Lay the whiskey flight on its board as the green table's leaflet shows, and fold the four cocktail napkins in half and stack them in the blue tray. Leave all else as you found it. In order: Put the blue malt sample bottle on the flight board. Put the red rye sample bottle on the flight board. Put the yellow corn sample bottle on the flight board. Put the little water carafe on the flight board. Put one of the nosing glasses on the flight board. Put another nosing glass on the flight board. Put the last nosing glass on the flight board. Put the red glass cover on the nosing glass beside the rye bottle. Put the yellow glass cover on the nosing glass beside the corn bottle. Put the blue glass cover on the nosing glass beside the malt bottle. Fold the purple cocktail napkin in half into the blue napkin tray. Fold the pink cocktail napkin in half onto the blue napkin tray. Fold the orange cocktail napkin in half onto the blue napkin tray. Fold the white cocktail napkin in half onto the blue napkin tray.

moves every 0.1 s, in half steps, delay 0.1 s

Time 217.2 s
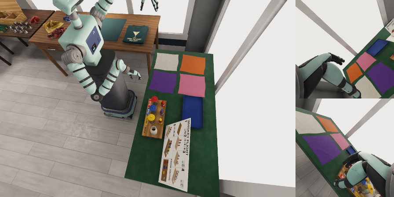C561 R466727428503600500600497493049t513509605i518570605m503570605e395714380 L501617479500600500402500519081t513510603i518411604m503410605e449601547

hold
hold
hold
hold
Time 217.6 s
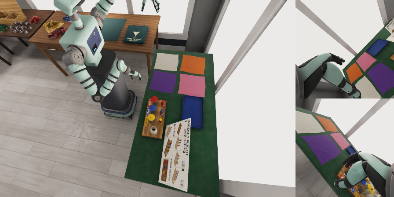C561 R466727429503600500600497493049t513509605i518570605m503570605e395714380 L501617479500600500402500519081t513510603i518411604m503410605e449601547

hold
hold
hold
R501498509502498501500
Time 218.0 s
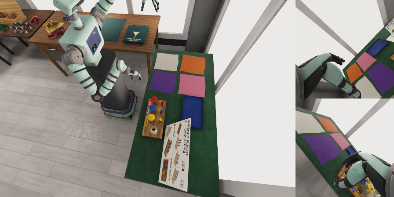C561 R467727428503600500600497493049t513509605i518570605m503570605e395714380 L502617479500600500402500519081t513510603i518411604m503410605e449601547

R511504531506494502500e523490503
R525514558510490507500e548476505
R538522579513488510500e570464508
R550528593516488513500e588448513
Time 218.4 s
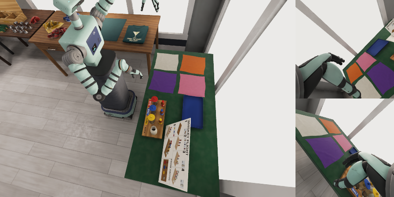C561 R470729438499600506600501498049t513509605i518570605m503570605e405710382 L501617479500600500402500519081t513510603i518411604m503410605e449601547

R555532595515490515500e598432520
R563532581512494514500e600414525
R574530555507502509500e597400528
R587518519502512505500e588388533
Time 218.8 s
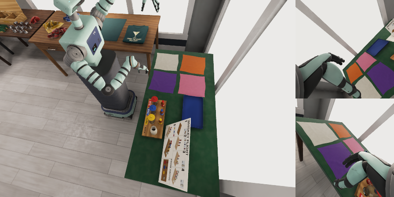C561 R483737456487598514599512504049t513509605i518570605m503570605e427692388 L502617479500600500402500519081t513510603i518411604m503410605e449601547

R598502478494518500500e575382534
R603484441485522494500e561384536
R603464420481526488500e542394533
R594444416483524484500e529408530
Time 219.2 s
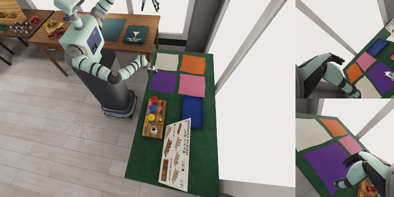C561 R506738450490599508599511489049t513509605i518570605m503570605e440667395 L502617480500600500402500519081t513510603i518411604m503410605e449601547

R576438428485520483500e518428525
R551448450490514487500e509452519
R523470475495508491500e504478510
R505486493
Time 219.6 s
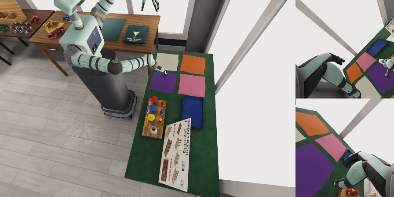C561 R521727436501600500597499475049t513509605i518570605m503570605e443655399 L501617479500600500402500519081t513510603i518411604m503410605e449601547

R498496499
hold
hold
hold
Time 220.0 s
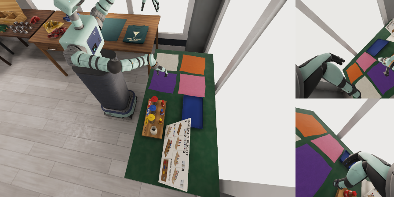C561 R522727436502600500597498475049t513509605i518570605m503570605e443655399 L501617479500600500402500519081t513510603i518411604m503410605e449601547

hold
hold
R496496500
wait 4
L497502501
Re502504501 L497506501e503512497
L497510501e504516495
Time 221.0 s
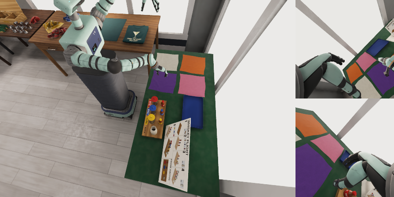C561 R521726436502600500597498475049t513509605i518570605m503570605e443655399 L501618479500600500402500519081t513510603i518411604m503410605e449602547

Re502508496 L498512499e506520496
R498492499e502508494 L496512498e505520498
Re502510494 L496518500e505524498
Re502510494 L497522501e505526498
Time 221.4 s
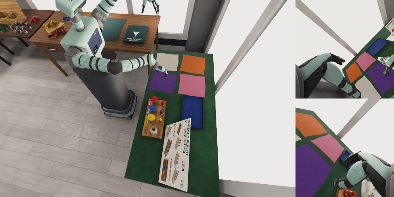C561 R521727436502600500597498475049t513509605i518570605m503570605e443657397 L502622479500600500402500519081t513510603i518411604m503410605e450606547

Re502510494 L497522501e507528499
R497494501e503512493 L497524501e507532499
Re503514493 L497530501e507534499
Re504516491 L498532499e510538498
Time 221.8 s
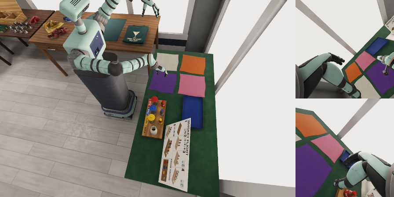C561 R521726436502600500597498475049t513509605i518570605m503570605e444659395 L502628479500600500402500519081t513510603i518411604m503410605e451613548

R498492499e504516491 L498530499e510538498
Re504518491 L497534501e509540499
Re506518492 L496536500e511542500
Re506518492 L496538500e512542498
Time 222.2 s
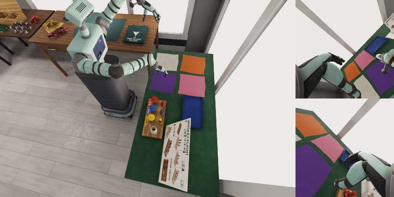C561 R521726436502600500597498475049t513509605i518570605m503570605e444662392 L502636479500600500402500519081t513510603i518411604m503410605e453622549

Re506518492 L497540501e511542500
Re506520492 L497540501e513544499
Re506522492 L498540499e513544499
Re506522492 L498542499e513544499
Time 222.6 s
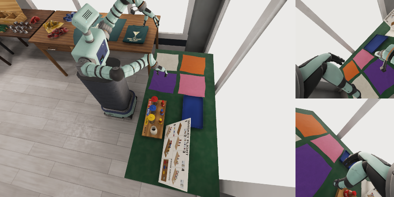C561 R521726436502600500597498475049t513509605i518570605m503570605e445666390 L502646479500600500402500519081t513510603i518411604m503410605e455631549

Re506522492 L497542501499500502500e515546500
Re508524492 L496542500e515546500
Re508524492 L496542500e515544500
Re508524492 L497542501e515544500
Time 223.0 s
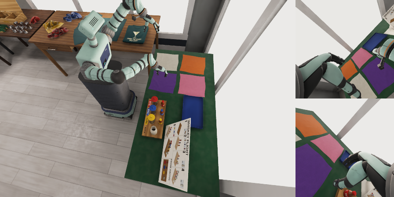C561 R521726436502600500597498475049t513509605i518570605m503570605e446671387 L502657479500600499402500519081t513510603i518411604m503410605e458641551

Re507524494 L497538501e513544499
Re509528493 L497538501e514546497
Re509530493 L498536499e514546497
Re509528495 L498536499e514544497
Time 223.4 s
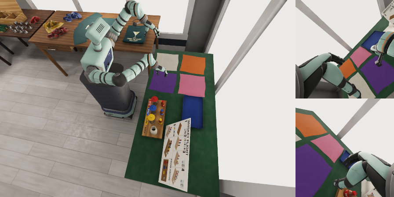C561 R521726436502600500597498475049t513509605i518570605m503570605e447676385 L502666479499600499402500519081t513510603i518411604m503410605e460650551

Re509528495 L496536500e514544497
Re509530495 L496532500e515544495
Re510530496 L496530500e515544495
R497498501e510528498 L496528500e512540497
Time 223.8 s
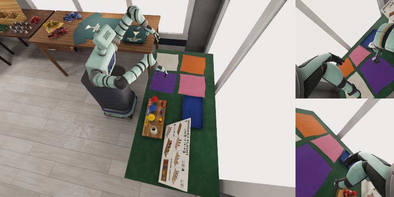C561 R521726436502600500597498475049t513509605i518570605m503570605e449681384 L502674479500600499402500519081t513510603i518411604m503410605e462660551

Re510526498 L496526500e510536496
Re509524499 L497522501e510532496
R498498499e509522499 L497520501e510528498
R498500499e509520499 L496518500e510524498
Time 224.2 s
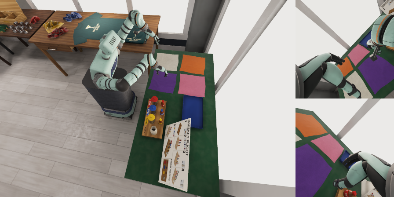C561 R521726436502600500597498475049t513509605i518570605m503570605e450686383 L502680479500600499402500519081t513510603i518411604m503410605e463666551

Re508518501 L496516500e510520498
Re508516501 L496512500e508518497
L496508500501500498500e505514498
R498502499 L497506501e505512498
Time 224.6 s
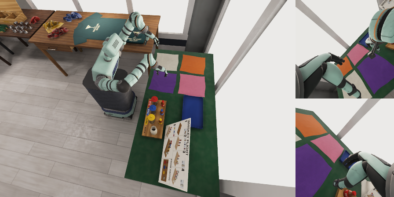C561 R521726436502600500597498475049t513509605i518570605m503570605e450688383 L501684479500600499402500519081t513510603i518411604m503410605e464670551

L497502501
L496500500
hold
R497500501
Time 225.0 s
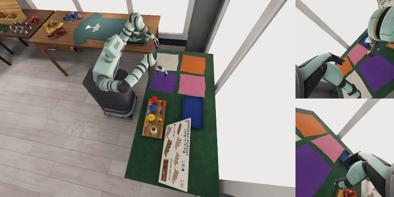C561 R521726435502600500597498475049t513509605i518570605m503570605e450689383 L501684479500600500402501519081t513510603i518411604m503410605e464670552

hold
hold
R498506499 L504506502t500499500i500501500m500501500
R498512499 L512516503t500498501i500502501m500503500
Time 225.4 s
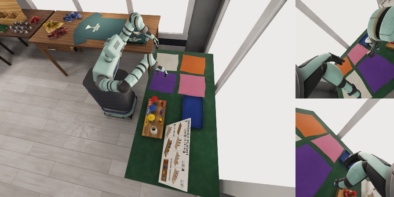C561 R521726436502600500597498475049t513509605i518570605m503570605e451689383 L501685479500600500402500519081t513510603i518411604m503410605e464670552

R499522502 L524530506500502500500t500495501i500503501m500502500e527528507
R499532502 L533546510t500495501i500505501m500502500e534538512
R500542500 L541558511500502500500i500503501
R498548499 L547566511t500491501i500505501m500503500
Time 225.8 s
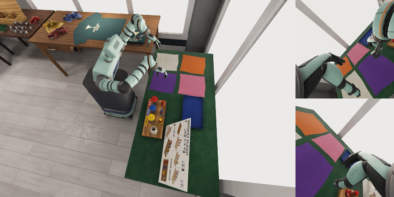C561 R521733436502600500597498475049t513509605i518570605m503570605e452692382 L508693481500600500402500520078t513505604i518416606m503413605e470677555

R497548501 L547566511501504498500t500498500i500501500
R497546501 L547566513t500496500i500506499m500507500
R497548501 L547566513498502499500t500498499i500502499m500505500
R497548501 L547568511498502499500t500497499i500504499m500507500
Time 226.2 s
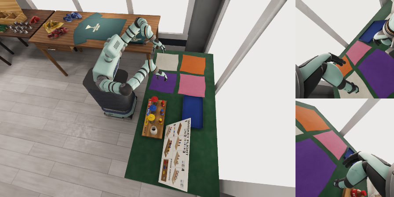C561 R522744436502600500597498475049t513509605i518570605m503570605e454697380 L519708484501600500403501522068t513500605i518421606m503418605e475687559

R498548499 L547568511t500496500i500504500m500505500
R498548499 L545568511501502498500t500494500i500505500m500505500
R497546501 L536570507501504498500i500506500m500505500
R497544501 L525574502m500505500
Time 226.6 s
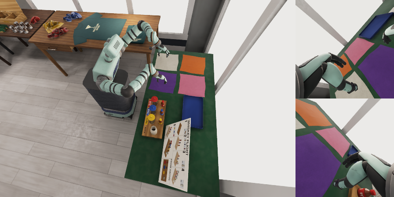C561 R522755436502600500597498475049t513509605i518570605m503570605e456702380 L530724486501600500403501524058t513495604i518426605m504424605e480696561

R498540499 L514578497t500496500m500501500
R496536498 L505582493t500487499i500508500m500504500
R496530498500498500500 L502582490t500497500i500502500m500501500
R497526501 L500582489t500503500i500499500m500502500
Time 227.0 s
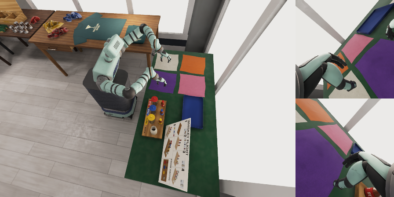C561 R521764436502600500597498475049t513509605i518570605m503570605e457707379 L533743485502600500403502525044t513487604i518432605m504428605e483704562

R497520501 L500582489
R498518499 L501578492
R498516499 L500566494
R498516499 L498556495
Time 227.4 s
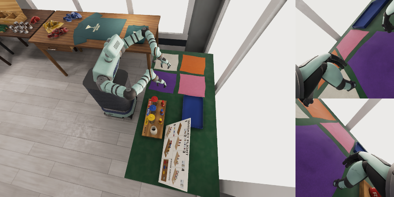C561 R521769436502600499597498476049t513509605i518570605m503570605e458709379 L534759484502600500403502525050t513491604i518430605m504429605e485711561

R498516499 L498544499
R497516501 L498534499e506518496
R497514501 L498530499e505514493
R498516499 L498528499
